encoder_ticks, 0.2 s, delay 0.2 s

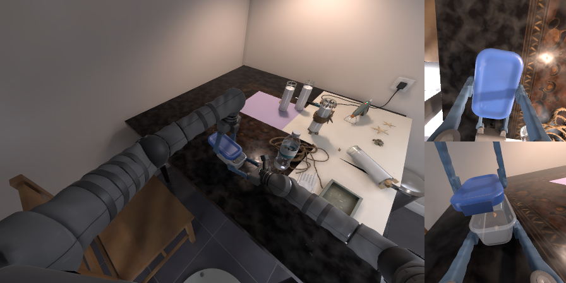R joints 29 36 -59 88 -100 9 -42, 611 -50 782, 63 71 -31, 75 -66 0, 77. L joints 66 1 -59 56 91 -125 137, 644 17 869, 5 7 -100, 76 -65 -1, 97. Camera 101 10 1429, 70 9 -71, 12 -99 0
2379,2452,1382,3048,909,2153,1574,77,2798,2055,1380,2688,3083,629,3612,97

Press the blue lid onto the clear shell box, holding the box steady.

2379,2452,1382,3049,910,2152,1573,67,2796,2007,1364,2651,3044,666,3601,87
